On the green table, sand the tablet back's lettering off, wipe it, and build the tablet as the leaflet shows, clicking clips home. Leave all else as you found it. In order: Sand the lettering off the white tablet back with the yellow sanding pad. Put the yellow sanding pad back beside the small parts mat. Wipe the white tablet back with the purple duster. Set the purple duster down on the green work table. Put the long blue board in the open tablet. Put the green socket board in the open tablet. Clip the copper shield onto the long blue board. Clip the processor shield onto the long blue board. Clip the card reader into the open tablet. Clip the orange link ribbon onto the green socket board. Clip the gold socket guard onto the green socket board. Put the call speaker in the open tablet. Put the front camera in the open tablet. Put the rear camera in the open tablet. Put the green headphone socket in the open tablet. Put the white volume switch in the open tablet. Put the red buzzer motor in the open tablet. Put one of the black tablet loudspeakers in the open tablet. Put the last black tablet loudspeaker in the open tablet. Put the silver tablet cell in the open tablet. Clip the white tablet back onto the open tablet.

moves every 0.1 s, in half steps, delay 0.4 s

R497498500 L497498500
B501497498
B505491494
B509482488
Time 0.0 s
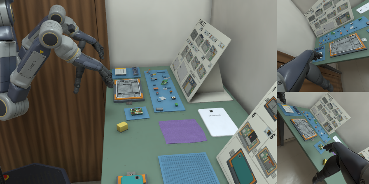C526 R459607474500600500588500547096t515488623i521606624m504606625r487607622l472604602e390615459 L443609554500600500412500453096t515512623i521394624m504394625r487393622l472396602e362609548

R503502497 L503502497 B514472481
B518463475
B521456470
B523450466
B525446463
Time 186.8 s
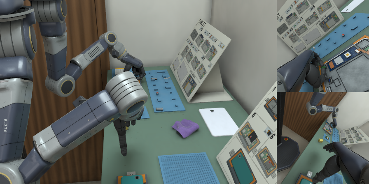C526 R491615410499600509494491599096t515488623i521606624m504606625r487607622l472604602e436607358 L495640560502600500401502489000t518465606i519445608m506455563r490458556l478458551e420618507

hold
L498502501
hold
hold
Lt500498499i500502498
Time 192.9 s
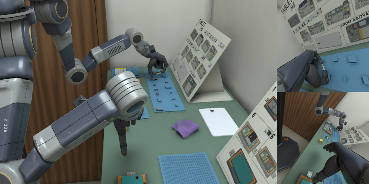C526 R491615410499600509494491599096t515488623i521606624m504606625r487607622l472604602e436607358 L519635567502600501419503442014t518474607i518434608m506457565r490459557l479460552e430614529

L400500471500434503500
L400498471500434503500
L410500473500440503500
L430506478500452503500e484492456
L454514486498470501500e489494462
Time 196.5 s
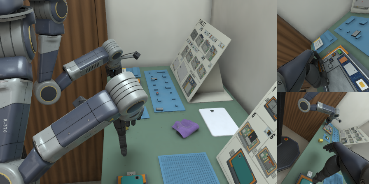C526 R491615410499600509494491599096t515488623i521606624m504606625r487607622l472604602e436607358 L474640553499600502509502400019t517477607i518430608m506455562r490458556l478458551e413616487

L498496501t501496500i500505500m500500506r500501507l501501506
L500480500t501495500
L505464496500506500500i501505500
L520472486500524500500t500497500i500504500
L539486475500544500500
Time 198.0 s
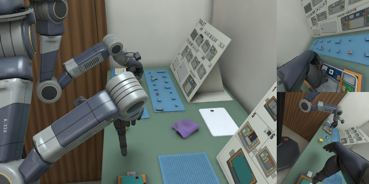C526 R491615410499600509494491599096t515488623i521606624m504606625r487607622l472604602e436607358 L496634540501600502436502424007t517469606i518438607m506456574r490460566l478461560e413617493

L547498472499550498500
L532498482499534498500
L515500490499518498500
hold
hold
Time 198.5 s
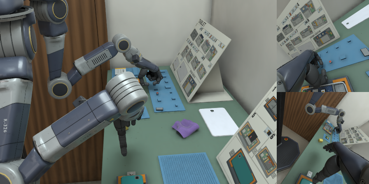C526 R491615410499600509494491599096t515488623i521606624m504606625r487607622l472604602e436607358 L514634530502600501403502474006t517469606i518438607m506457574r490460566l478461560e421618506

L498498501500500500500
hold
hold
L497500500
hold
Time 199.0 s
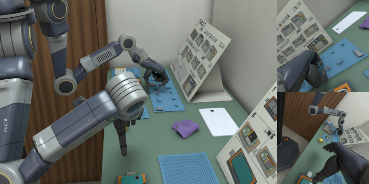C526 R491615410499600509494491599096t515488623i521606624m504606625r487607622l472604602e436607358 L518634527503600500400503491006t517469606i518438607m506457574r490460566l478461560e424618511

L499510498500506500500
L503530495500516500500
L505540493500518500500
L502532496
L499520498
hold
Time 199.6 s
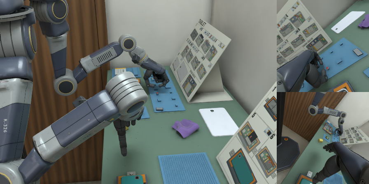C526 R491615410499600509494491599096t515488623i521606624m504606625r487607622l472604602e436607358 L518635527502600500400502494006t517469606i518438607m506457574r490460566l478461560e424618511

hold
hold
Lt500495500i500505500
hold
hold
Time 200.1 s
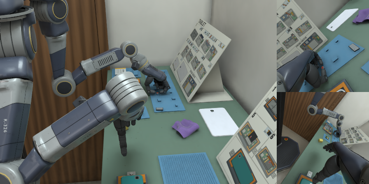C526 R491615410499600509494491599096t515488623i521606624m504606625r487607622l472604602e436607358 L519642526502600500400502500006t517469606i518438607m506457574r490460566l478461560e422618509

Li500505500
Lt500503500i500501500
L497500500500502500500t501500498i501503498m500500498r500500498l501500499
Lt501498497i501503497m500500497r500500497l501500497
Lt501495498i501505498m500500497r500500497
Lm500500497r500500497l501500497
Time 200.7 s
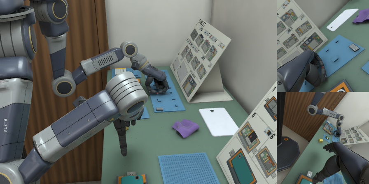C526 R491615410499600509494491599096t515488623i521606624m504606625r487607622l472604602e436607358 L519642526502600500400502500000t517465607i518442608m506457574r490460566l478461560e422618509

Lm500500497r500500497
Lm500500497r500500497l501500498
Lm500500497r500500497l500500498
L498490501
L498474501m500500497r500499497l500500498e504498517
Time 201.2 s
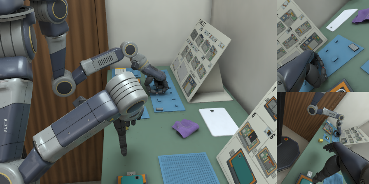C526 R491615410499600509494491599096t515488623i521606624m504606625r487607622l472604602e436607358 L519642526502600500400502501001t518466606i519444608m507457570r490460562l479461556e422618509

L491468505e503498516
L479474512500498500500t500495498m500500497r500499498l500499498
L460482528500496500500
L433490548500492500500
L414496559500492500500m500499499r499499499l500499499
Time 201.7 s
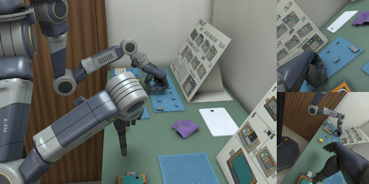C526 R491615410499600509494491599096t515488623i521606624m504606625r487607622l472604602e436606358 L519638526502600500400502501001t518466606i519444608m507457566r490459558l479460553e423618511

L409498562500492500500
L409498565500492500500
L409498565498492501500m500499500r500499499
L421502555500492503500
L441506541501494502500
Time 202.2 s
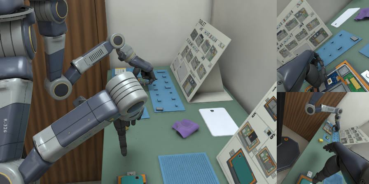C526 R490615410499600509494491599096t515488623i521606624m504606625r487607622l472604602e436607359 L503635537503600500400503496001t518466607i519444608m507456563r490458557l478459551e419618502

L464514525
L483524511
L494524502498498501500
hold
hold
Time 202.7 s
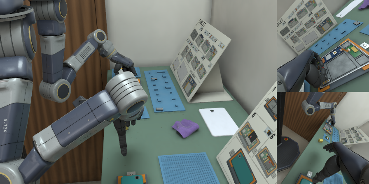C526 R491615410499600509494491599096t515488623i521606624m504606625r487607622l472604602e436606358 L483635551503600501401503489001t518466607i519444608m507455563r490457556l478459551e419618493

hold
L500500503500504500500
L501502504500508500500
L500504503
L500504500
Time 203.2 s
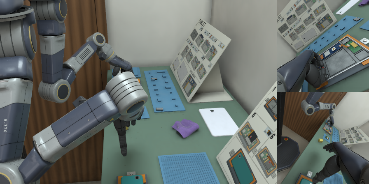C526 R491615410499600509494491599096t515488623i521606624m504606625r487607622l472604602e436606358 L482639552502600500401502488001t518466607i519444608m507455563r490457556l478459551e419617491

L499504498
L496502498
L495502497
hold
hold
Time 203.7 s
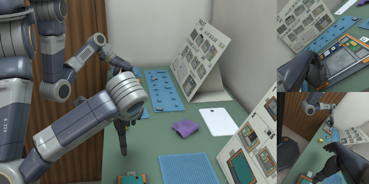C526 R491615410499600509494491599096t515488623i521606624m504606625r487607622l472604602e436606358 L482640552502600500400502492001t518466607i519444608m507455563r490457556l478459551e419617493

L500500503
hold
hold
hold
hold
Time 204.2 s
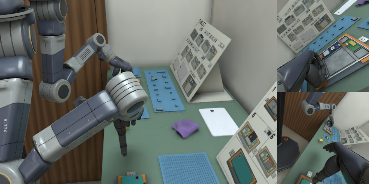C526 R491615410499600509494491599096t515488623i521606624m504606625r487607622l472604602e436606358 L482640552502600500400502492001t518466607i519444608m507455563r490457556l478459551e419617492

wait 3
Lt500498499i500502499
Lt500501500i500501500
Lt500502500i500498500
Lt500503500i500497500
L499500498
hold
L497494500
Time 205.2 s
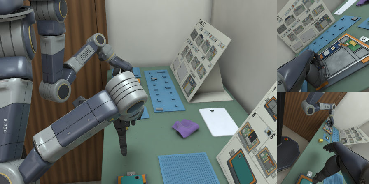C526 R491615410499600509494491599096t515488623i521606624m504606625r487607622l472604602e436606358 L482640552502600500400502492002t518466607i519444608m507455563r490457556l478459551e419617492

L497484500
L498466501t500499500i500498500m500501504r500502502l500501502
L502450499502498499500m500502507r500502506l501502505
L509454485500488500500m500502507r500500505l500501504
L521472462500474500500t500499500m500500506r500500503
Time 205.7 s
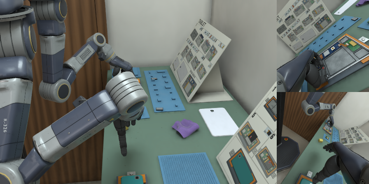C526 R491615410499600509494491599096t515488623i521606624m504606625r487607622l472604602e436606358 L482640552502600500400502492006t518469607i519441608m507455563r490457556l478459551e419617492

L536490439500458500500i499500500m500499504r500500502l500500502
L546502421500444500500m500499503r500500502e468482430
L549506412500438500500r500500502e466482443
L551506414500438500500r500500502l501500502e473490480
L547506425502446499500r500500502
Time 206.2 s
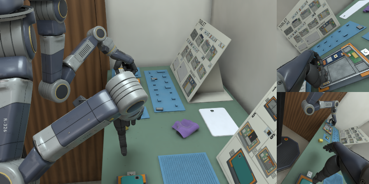C526 R491615410499600509494491599096t515488623i521606624m504606625r487607622l472604602e436606358 L485630547502600501403502477004t518467607i519439608m507457572r490459561l478460555e418617493

L533504446502458499500r500500502
L525504461499468498500l500500501
L522504464499474498500r500501501
L521504462500474500500
L518506465498472501500e575502672
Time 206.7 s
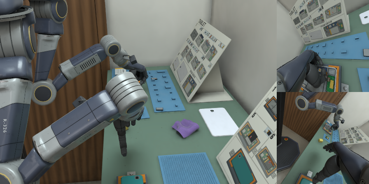C526 R491615410499600509494491599096t515488623i521606624m504606625r487607622l472604602e436606358 L499632524501600502427502432004t518467607i518439608m507456574r490459564l479460558e411615484

L519508469498470501500e594484638
L525502461498470501500e603478581
L525500458500470500500e593482524
L525498458499472498500e564494473
L520498465497478500500e533506439
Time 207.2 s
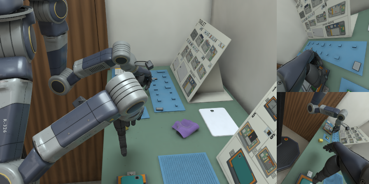C526 R491615410499600509494491599096t515488623i521606624m504606625r487607622l472604602e436606359 L505633514501600503447503415004t518467607i518439608m507456574r490460566l478461559e421618512

L514500473497482500500e513510427
L511504478500484500500e504506429
L512504480502484499500e505502434
L511504478500484500500e507498437
L512502477500484500500e511496441
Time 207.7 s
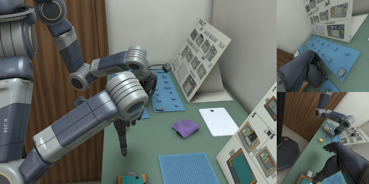C526 R491615410499600509494491599096t515488623i521606624m504606625r487607622l472604602e436606359 L512634504501600502470502405004t518467607i518439608m507456574r490460566l478461559e441615516

L514502476500484500500e515492443
L517502470499478498500e520486437
L517502468499476498500e522478432
L511502478500484500500e514484454
L502502493
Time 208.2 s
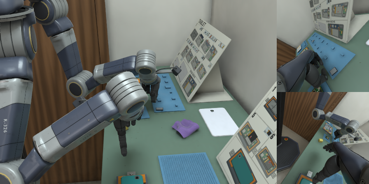C526 R491615410499600509494491599096t515488623i521606624m504606625r487607622l472604602e436607358 L515635498500600503485503401004t518467607i518439608m507456574r490460566l478461559e444615498

L498500501
hold
hold
hold
L501518507t500505500i500495500
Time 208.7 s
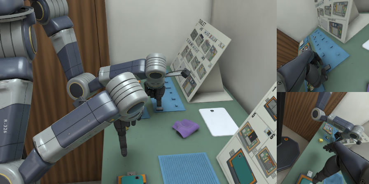C526 R491615410499600509494491599096t515488623i521606624m504606625r487607622l472604602e436607359 L519635493500600503499503400004t518467607i518439608m507456574r490460566l478461559e448612485

L505538512500502500500
L502538512
L499526506
L498514501
hold
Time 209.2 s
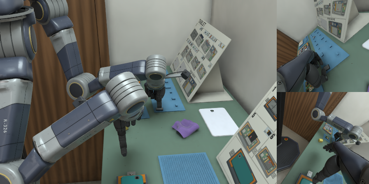C526 R491615410499600509494491599096t515488623i521606624m504606625r487607622l472604602e436607358 L519638493500600503499503400008t518469607i518437608m507456574r490460566l478461559e447612486

hold
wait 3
L498496501
hold
hold
hold
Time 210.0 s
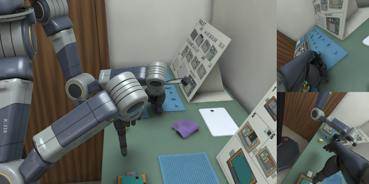C526 R491615410499600509494491599096t515488623i521606624m504606625r487607622l472604602e436607358 L519643494500600503498503400012t518472607i518434608m507456574r490460566l478461559e446613487

Lt500495500i500505500
hold
Li500505500
Lt500498500i501505500
Lt500502499i500502499
Lt500500498i500503497m500500499r500500499l500500499
Lt500497497i500504497m500500497r500500497l501500497
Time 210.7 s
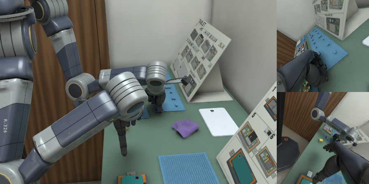C526 R491615410499600509494491599096t515488623i521606624m504606625r487607622l472604602e436607358 L520643494500600503498503400006t518468607i518438608m507456574r490460566l478461559e446613487

hold
Lt501496499i501505499m500500497r500500497
Lt500496498i501505498m500500497r500500497l500500498
L498490501m500500497l500500498
L498472501m500500497r500500497l500499498
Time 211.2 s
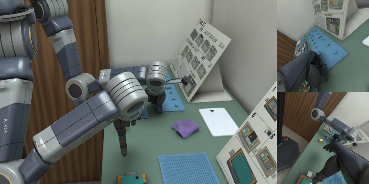C526 R491615410499600509494491599096t515488623i521606624m504606625r487607622l472604602e436607358 L520643494500600503498503400006t518469606i518440607m507456573r490460565l479461558e446613487

L498462504500502500500
L497466505500508500500m500500497r500499497l500499498
L486476514500522500500
L475488529500540500500m500500497l500499498
L468496540500556500500m500499498r500499499
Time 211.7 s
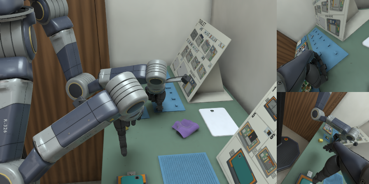C526 R491615410499600509494491599096t515488623i521606624m504606625r487607622l472604602e436607358 L520640494500600503498503400005t518468606i518439608m507456568r490460560l479460554e447612486

L463500543500564500500
L462500545499566498500
L463498546499568498500m500500499r499499499
L463498546500568500500
L462498545500566500500
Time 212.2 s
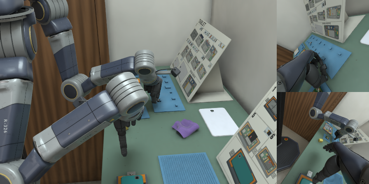C526 R491615410499600509494491599096t515488623i521606624m504606625r487607622l472604602e436607359 L515635499500600503470503405005t518468606i518439608m507456564r490459557l478459552e438616493

L462498545500566500500
L462498545500568500500
L466500541502560499500
L473502533500548497500
L484510521499532498500
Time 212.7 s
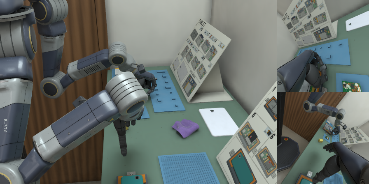C526 R491615410499600509494491599096t515488623i521606624m504606625r487607622l472604602e436607358 L505635511502600501419502441006t518468606i518439608m507455562r490458556l478458551e413618506

L492524509500516500500
L496526501
hold
L497502500
hold
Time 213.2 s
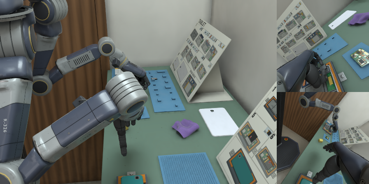C526 R491615410499600509494491599096t515488623i521606624m504606625r487607622l472604602e436607358 L498636521503600500401503486006t518468606i518439608m507455562r490458556l478458551e400615506

hold
L497500503500502500500
L496500501500504500500
L496504501500504500500
L497506500
L500504500
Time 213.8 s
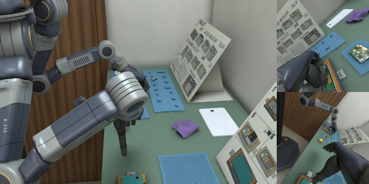C526 R491615410499600509494491599096t515488623i521606624m504606625r487607622l472604602e436607358 L498639521502600500401502489006t518468606i518439608m507455562r490458556l478458551e398614507

hold
L502500499
hold
hold
L497500500
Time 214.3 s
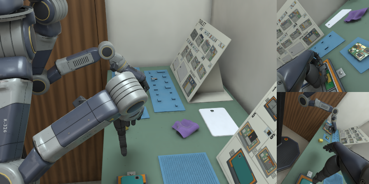C526 R491615410499600509494491599096t515488623i521606624m504606625r487607622l472604602e436607358 L497640521502600500400502491006t518468606i518439608m507455562r490458556l478458551e398614507

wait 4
L496500501
hold
L497500500
hold
hold
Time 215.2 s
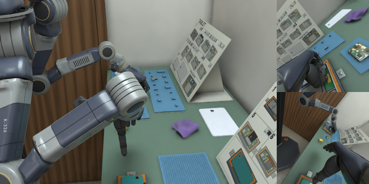C526 R491615410499600509494491599096t515488623i521606624m504606625r487607622l472604602e436607358 L498640521502600500400502491006t518468606i518439608m507455562r490458556l478458551e398614507

Lt500499499i501503498
Lt500501500i500501500
Lt500502500i500498500
Lt500503500i500497500
Lt500502500
hold
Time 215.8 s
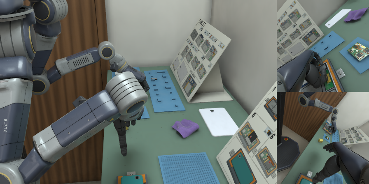C526 R491615410499600509494491599096t515488623i521606624m504606625r487607622l472604602e436607358 L497640521502600500400502491006t518468606i518439608m507455562r490458556l478458551e398614507

L498498501i499499500
L497496500
L497494500m500500501r500500501
Lm500501505r500502503l500502504
Lm500502507r500501506l500501503
Lt499500500m500502508r500501504l501503504
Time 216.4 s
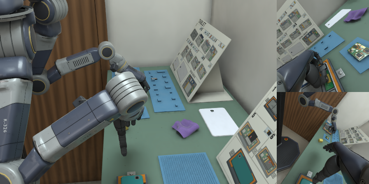C526 R491615410499600509494491599096t515488623i521606624m504606625r487607622l472604602e436607358 L497640521502600500400502491010t518470606i518436608m507455562r490458556l478458551e398614507

Lm500500506r500500503l501501504
L498488501t499506500i499494499m499499504r500500502l501501504
L498470504r500500502
L506466523500498500500i499495500m500500502r500500502
L519480552500494500500m500500501r500500502l500500501
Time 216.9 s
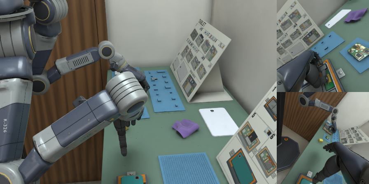C526 R491615410499600509494491599096t515488623i521606624m504606625r487607622l472604602e436607358 L497639521502600500400502491009t518471606i518436608m507457570r490460561l478460555e398614507

L529494579500490500500r500500502
L536500597500488500500
L538504606500488500500
L538504606500488500500
L538502606500488500500e625484495
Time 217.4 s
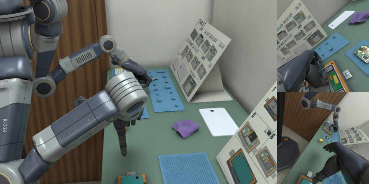C526 R490615410499600509494491599096t515488623i521606624m504606625r487607622l472604602e436607358 L499634527502600501401502489018t517476606i517430608m506457574r490460565l479461559e406616504

L537502604502486499500e619476508
L533500590502488499500
L523500569503492500500
L514500543503494500500
L504500517
